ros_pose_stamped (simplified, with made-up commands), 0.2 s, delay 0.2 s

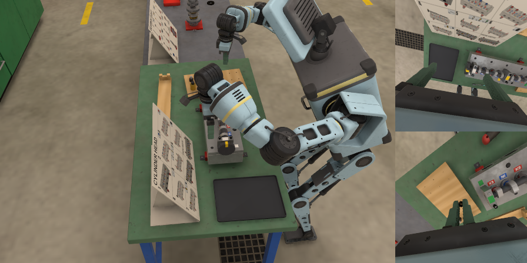R 421 -336 215, 0 0 -100, 30 95 0, 9. L 550 212 338, 0 0 -100, 0 -100 0, 110. Base. Camera 618 1098 1229, -2 -69 -72, -100 7 -4
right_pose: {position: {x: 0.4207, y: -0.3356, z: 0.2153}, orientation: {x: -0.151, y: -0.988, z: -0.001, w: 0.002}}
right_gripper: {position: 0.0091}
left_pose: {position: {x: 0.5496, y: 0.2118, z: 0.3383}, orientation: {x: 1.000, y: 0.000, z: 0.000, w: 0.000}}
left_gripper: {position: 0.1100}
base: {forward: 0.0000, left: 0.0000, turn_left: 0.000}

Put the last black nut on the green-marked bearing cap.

right_pose: {position: {x: 0.4488, y: -0.2750, z: 0.2094}, orientation: {x: 0.129, y: -0.992, z: 0.001, w: -0.001}}
right_gripper: {position: 0.0001}
left_pose: {position: {x: 0.5496, y: 0.2120, z: 0.3381}, orientation: {x: 1.000, y: 0.000, z: 0.000, w: 0.001}}
